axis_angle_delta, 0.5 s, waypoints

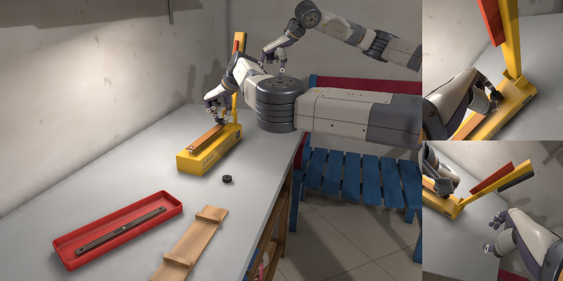R 600 -273 224, 0 0 -100, 100 3 0, 44, tips 15 17 125, 24 76 125, 6 76 125, -10 40 66, -22 39 60. L 707 -72 99, 0 0 -100, -98 22 0, 13, tips 15 -25 124, 15 -61 125, 6 -45 62, -10 -43 56, -22 -42 51. Base. Camera 225 806 475, 46 -78 -41, -87 -50 -3

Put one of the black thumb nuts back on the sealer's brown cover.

right position: 0.0 0.0 0.0; gripper: 4.4; thumb: 0.0 0.0 0.0; index: 0.0 0.0 0.0; middle: 0.0 0.1 0.0; ring: 0.0 0.0 0.0; little: 0.0 0.0 0.0
left position: 0.0 -0.1 0.3; rotation: 0.00 0.01 -1.00 27.3; gripper: 0.0; thumb: 0.1 -1.5 -0.4; index: 0.2 1.4 -0.5; middle: 0.0 0.0 0.0; ring: 0.0 0.0 0.0; little: 0.0 0.0 0.0
base: 0.0 0.0 0.0
